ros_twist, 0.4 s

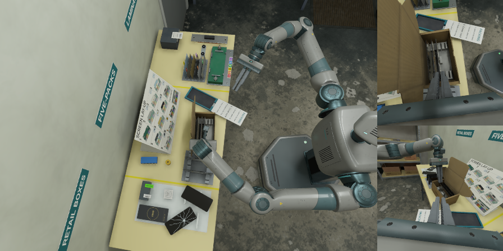R 534 -331 227, 56 67 -50, 77 -64 0, 6. L 723 -97 103, -5 -40 -91, -99 13 -1, 6. Base. Camera 734 263 1360, 5 -34 -94, -100 6 -7

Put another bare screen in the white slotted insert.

right_twist: {linear: {x: 0.000, y: 0.000, z: 0.000}, angular: {x: 0.00, y: 0.00, z: 0.00}}
right_gripper: {position: 0.008}
left_twist: {linear: {x: 0.000, y: 0.022, z: 0.052}, angular: {x: -0.14, y: -0.10, z: 0.43}}
left_gripper: {position: 0.008}
cmd_vel: {linear: {x: 0.000, y: 0.000}, angular: {z: 0.000}}
